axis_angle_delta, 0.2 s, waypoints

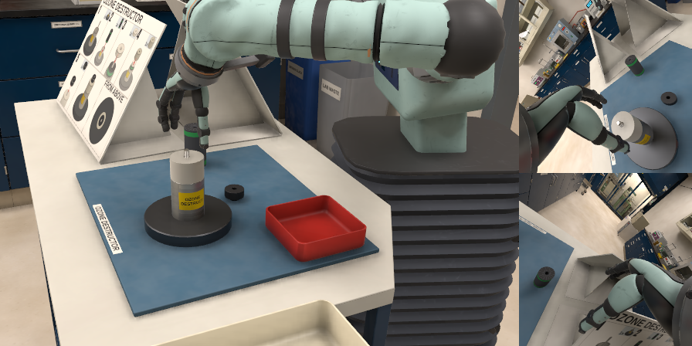R 468 31 1114, 0 0 -100, 100 0 0, 81, tips 13 -10 103, 18 89 104, 3 90 105. L 505 361 1028, 0 0 -100, -60 80 0, 74, tips 13 4 105, 18 -82 105, 3 -83 105. Base. Camera 456 1152 1341, -7 -90 -43, -100 6 3

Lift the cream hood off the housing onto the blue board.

right position: 0.1 0.0 0.0; rotation: 0.75 -0.60 -0.28 0.1
left position: 0.1 0.0 -1.1; gripper: 6.6; thumb: 0.0 -0.4 0.0; index: 0.0 0.6 0.0; middle: 0.0 0.5 0.0
base: 0.0 0.0 0.0
